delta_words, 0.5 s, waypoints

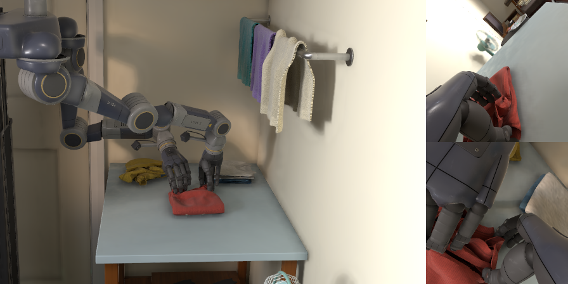R 12 708 1819, 8 94 -33, -23 34 91, 50, tips 15 14 124, 21 80 126, 4 79 125, -12 79 122, -28 82 109. L -93 707 1798, 25 93 -28, -23 34 91, 50, tips 15 -14 124, 21 -79 125, 4 -79 125, -12 -80 122, -27 -82 109. Base. Camera 740, 1 29 96, 100 -5 0

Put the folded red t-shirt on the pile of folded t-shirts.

R right 2 up 62 near 16 tipaway 10 cw 4 tipleft 2t500500500i499500499m500500500r500500500l500499500 L left 5 up 50 away 8 tipaway 4 tipleft 2 close 1t500499500i500500500m500500500r500500500l500500500 B500500500
